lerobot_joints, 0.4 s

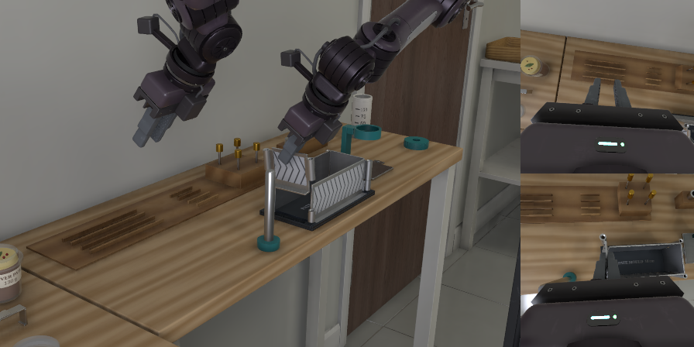R joints 34 7 -100 92 6 -91 -90, 335 92 122, 55 -11 -83, 0 -99 13, 2. L joints 53 79 -96 119 -16 -41 -77, 444 307 184, 57 3 -82, 5 -100 0, 24. Torso joints 916. Base. Camera -309 1037 503, 56 -75 -34, -80 -60 2
{"right_j1.pos": 34.2, "right_j2.pos": 6.6, "right_j3.pos": -100.2, "right_j4.pos": 91.9, "right_j5.pos": 6.1, "right_j6.pos": -91.4, "right_j7.pos": -90.3, "right_grip.pos": 2, "left_j1.pos": 52.7, "left_j2.pos": 78.8, "left_j3.pos": -95.7, "left_j4.pos": 119.4, "left_j5.pos": -16.2, "left_j6.pos": -41.0, "left_j7.pos": -76.5, "left_grip.pos": 22, "t1.pos": 916.5, "forward.pos": 0.0, "left.pos": 0.0, "turn_left.pos": 0.0}

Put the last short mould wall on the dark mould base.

{"right_j1.pos": 31.7, "right_j2.pos": 2.9, "right_j3.pos": -100.4, "right_j4.pos": 82.3, "right_j5.pos": 4.7, "right_j6.pos": -88.3, "right_j7.pos": -90.3, "right_grip.pos": 0, "left_j1.pos": 52.7, "left_j2.pos": 78.7, "left_j3.pos": -95.7, "left_j4.pos": 119.4, "left_j5.pos": -16.2, "left_j6.pos": -41.1, "left_j7.pos": -76.5, "left_grip.pos": 22, "t1.pos": 916.6, "forward.pos": -0.1, "left.pos": 0.1, "turn_left.pos": 0.0}
